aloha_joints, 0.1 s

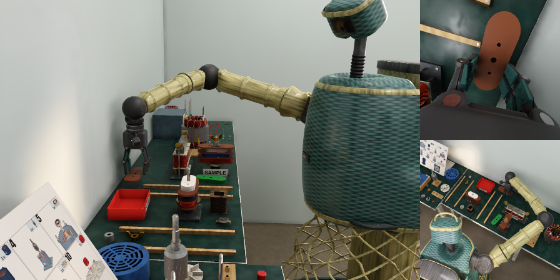R joints 106 37 70 94 102 80 -27, 801 -147 61, 0 0 -100, 99 -16 0, 56. Torso joints 469. Base. Camera 676 1158 534, -11 -96 -27, -99 11 2
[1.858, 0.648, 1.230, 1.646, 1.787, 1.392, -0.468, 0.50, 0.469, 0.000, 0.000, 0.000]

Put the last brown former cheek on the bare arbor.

[1.900, 0.628, 1.248, 1.695, 1.819, 1.416, -0.412, 0.43, 0.470, 0.000, 0.000, 0.000]
